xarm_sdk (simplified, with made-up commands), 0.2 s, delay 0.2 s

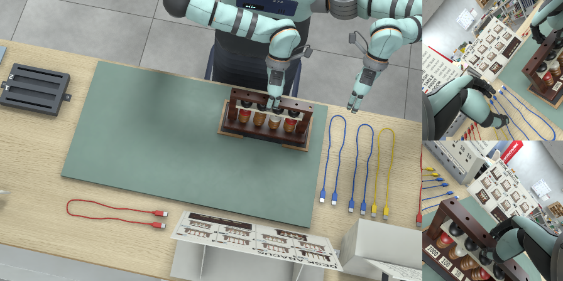R 495 70 1033, 2 0 -100, 100 -2 2, 19, tips 12 24 104, 18 55 105, 2 56 105. L 474 283 1088, 0 0 -100, -99 17 0, 49, tips 13 -9 105, 18 -70 105, 3 -70 106. Base. Camera 1327 0 2583, -40 -5 -92, -18 98 3
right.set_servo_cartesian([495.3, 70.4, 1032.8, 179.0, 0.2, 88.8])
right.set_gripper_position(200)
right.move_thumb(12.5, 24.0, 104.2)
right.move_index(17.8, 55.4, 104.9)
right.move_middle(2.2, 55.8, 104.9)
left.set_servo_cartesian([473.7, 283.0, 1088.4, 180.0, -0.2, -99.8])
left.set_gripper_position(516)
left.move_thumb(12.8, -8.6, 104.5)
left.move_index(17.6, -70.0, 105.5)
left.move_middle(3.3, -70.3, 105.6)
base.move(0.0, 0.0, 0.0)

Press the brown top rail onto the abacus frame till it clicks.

right.set_servo_cartesian([495.9, 70.1, 1027.0, 179.4, 0.4, 88.8])
right.set_gripper_position(42)
right.move_thumb(19.6, 67.1, 77.2)
right.move_index(16.7, 26.5, 90.0)
right.move_middle(3.6, 37.8, 97.1)
left.set_servo_cartesian([475.1, 283.1, 1088.1, 179.9, -0.2, -99.8])
left.set_gripper_position(514)
left.move_thumb(12.9, -8.6, 104.5)
left.move_index(17.7, -69.6, 105.4)
left.move_middle(3.4, -70.5, 105.6)
